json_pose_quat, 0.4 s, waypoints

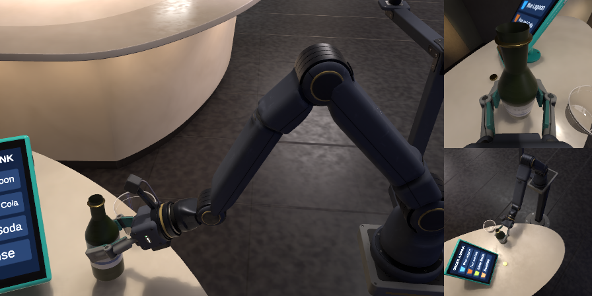R 688 55 1027, 91 8 -40, 4 -99 -10, 59. Camera 416 588 1656, 7 -80 -59, -100 -9 1
{"arm": {"position": [0.688, 0.055, 1.027], "rotation": [0.054, -0.837, 0.011, -0.545], "gripper": 0.059}}

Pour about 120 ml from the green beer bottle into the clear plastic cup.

{"arm": {"position": [0.686, 0.040, 1.040], "rotation": [0.109, -0.828, 0.141, -0.532], "gripper": 0.045}}
